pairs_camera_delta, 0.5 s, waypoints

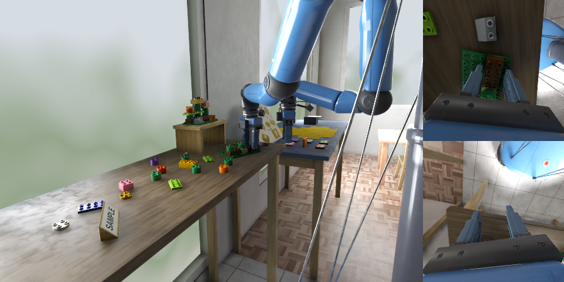R 327 -11 1107, 3 98 22, -15 22 -96, 50. L 169 18 1107, 4 98 21, 59 15 -79, 43. Base. Camera 1198, -4 -98 -21

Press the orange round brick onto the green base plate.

R: position x=-14 y=+2 z=-12 | L: position x=-45 y=-35 z=-45 rotation rx=+0.5 ry=+8.5 rz=+1.6 grip=+7 | base forward=+0 left=+0 turn_left=+0.0
